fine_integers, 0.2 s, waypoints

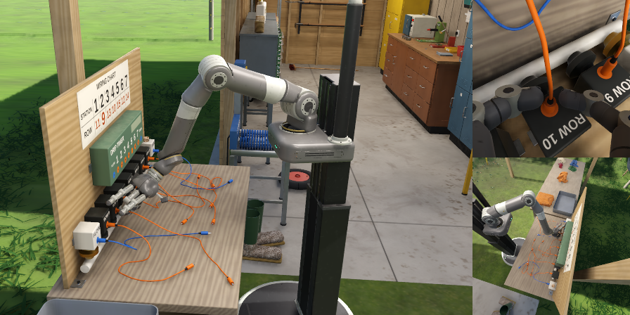R 755 115 118, 67 34 -66, 17 80 58, 16, tips 0 -21 158, 30 121 160, 0 19 159, -30 120 161. Base. Camera 586 1740 1005, -15 -91 -38, -99 15 3
75463,11458,11817,4973,23455,6744,1647,0,-2104,15760,3034,12056,16025,0,1874,15946,-3034,11957,16126,0,0,0

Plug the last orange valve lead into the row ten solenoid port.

75339,11402,11944,5024,23500,6745,2381,0,-2542,15869,3034,12518,15634,0,2200,15987,-3034,12425,15730,-1,0,1
